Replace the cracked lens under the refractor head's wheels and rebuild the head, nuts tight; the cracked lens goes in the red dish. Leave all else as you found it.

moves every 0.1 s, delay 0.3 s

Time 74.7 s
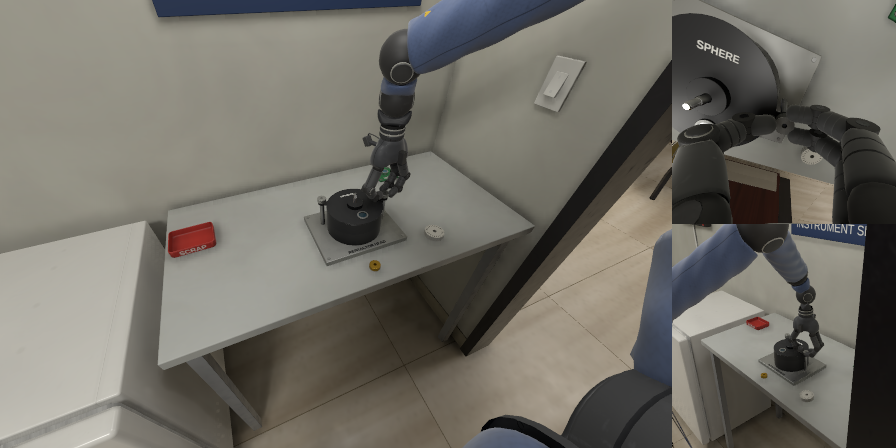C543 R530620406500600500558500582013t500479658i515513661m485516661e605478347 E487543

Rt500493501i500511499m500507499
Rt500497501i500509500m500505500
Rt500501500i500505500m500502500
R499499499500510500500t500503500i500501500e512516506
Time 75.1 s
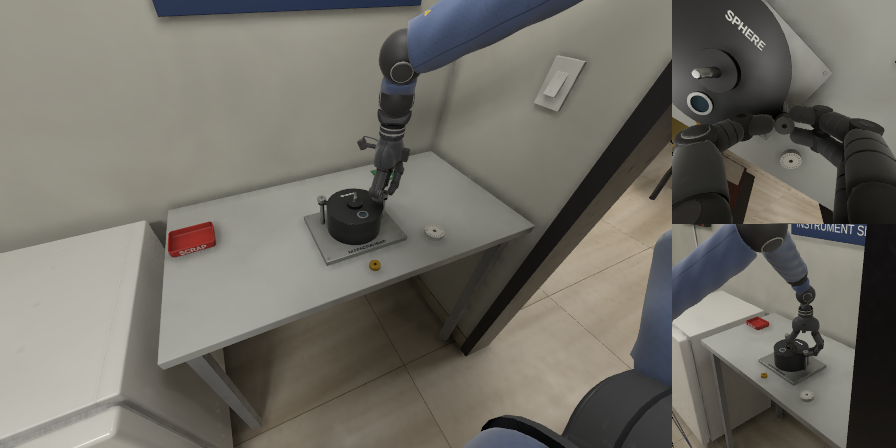C543 R529620406500600500550500587021t500475658i515517660m485521660e604478347 E487543

R499499499500529500500e530542515
R500500500501543500500e531547515
R501499500501548500500
R499498499500548499500
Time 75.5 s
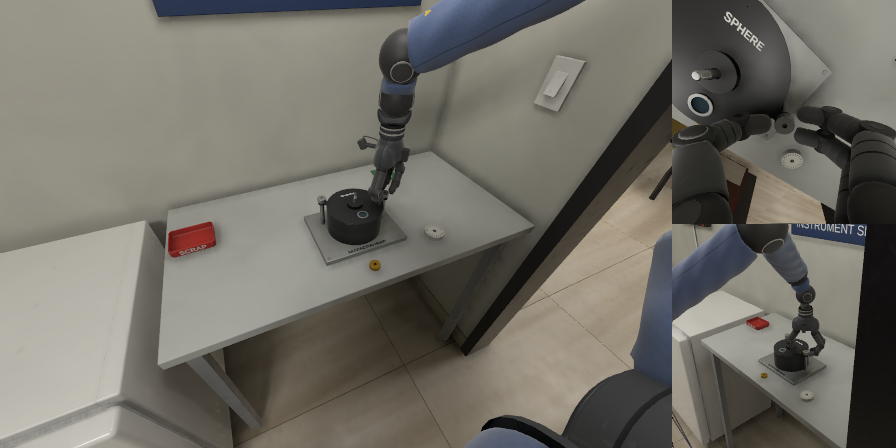C543 R530620406500600500560500580027t500474658i515524660m485524660e611486350 E487543

R497497499500547499500
R498499499500547500500e504511504
R500499499501547500500
R500499499501546500500
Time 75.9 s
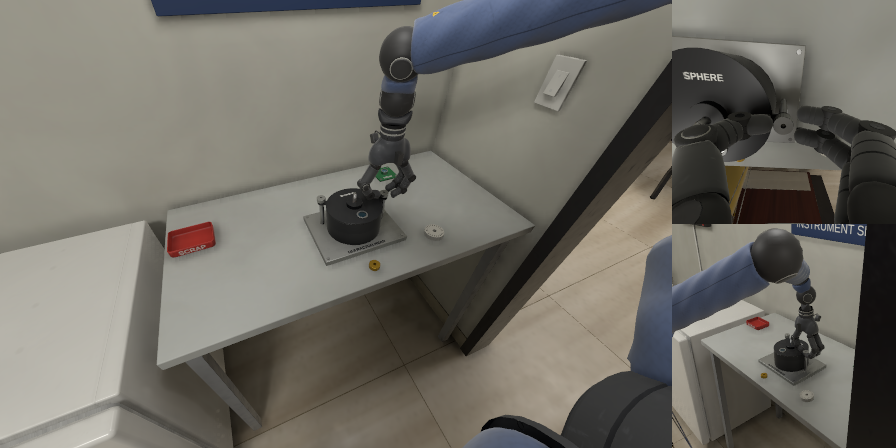C543 R529620406500600500598500521026t500475659i515524660m485524660e615495353 E487543

R500499499500546500500e504511504
R499499499500547500500
R499498499500547499500e503509503
R499499499500546499500
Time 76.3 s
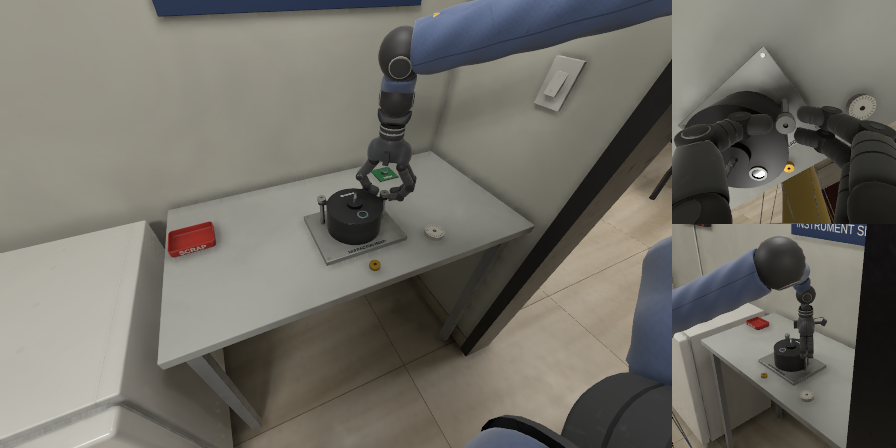C543 R530620406500600500588500452026t500475659i515524660m485524660e618499354 E487543

R499499499501547500500e505509502
R500499499501547500500
R500498498500547500500
R500499498500547500500e503510503
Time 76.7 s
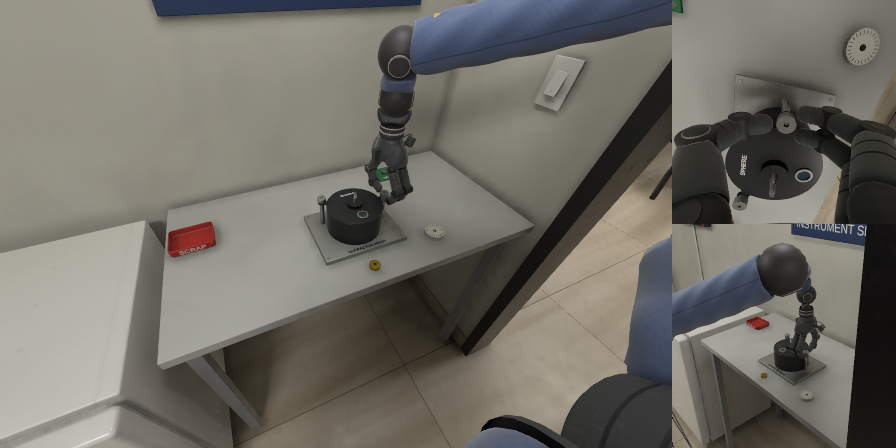C543 R530620407500600500535500406026t500475659i515524660m485524660e619502355 E487543

R500499499500547499500
R499498499500547500500e502508502
R499499498501546500500
R500499498501546500500
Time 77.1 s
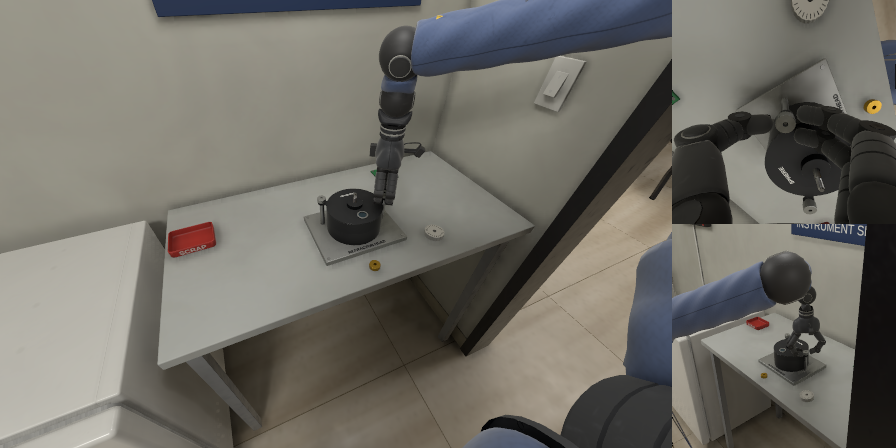C543 R530620407500600500456500410026t500475659i515524660m485524660e620506356 E487543

R500499498500547500500e502509503
R499498499500547500500
R499498498500547499500e502507502
R499499498500547499500t500505500i500495500m500495500
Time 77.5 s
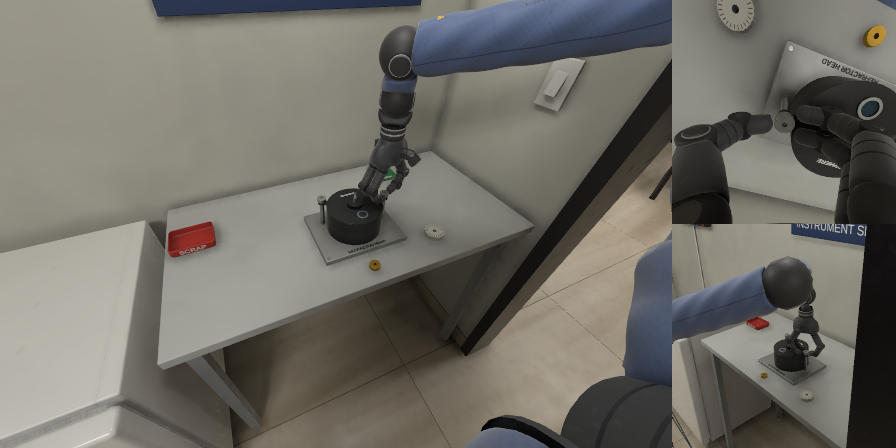C543 R530620406500600500412500452026t500475659i515524660m485524660e622509356 E487543

R499499499501547500500e502508502
R499499499501547500500m500495500
R498498498500546500500t500498500i500495500m500495500
R498499498500545500500i500495500m500495500e501507502
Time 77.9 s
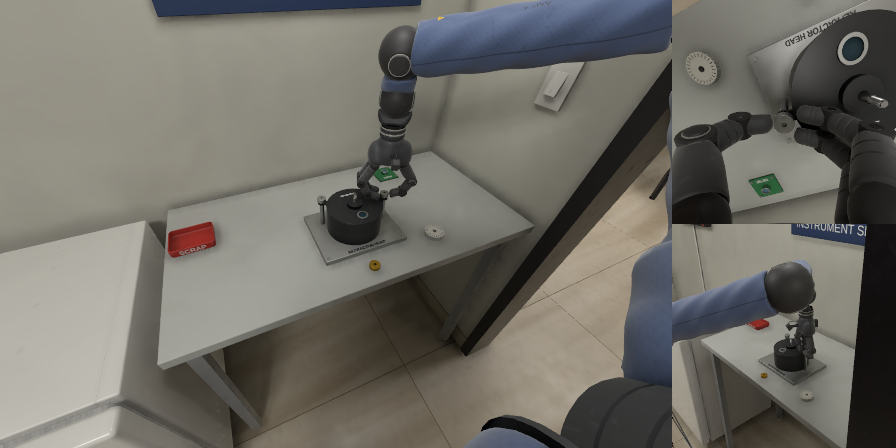C543 R530621406500600500405500531021t500478659i515521660m485521660e623512357 E487543

R498499498500529500500i500495500m500495500
R498498498501511500500i500495500m500495500
Ri500495500m500499500
Ri500495500
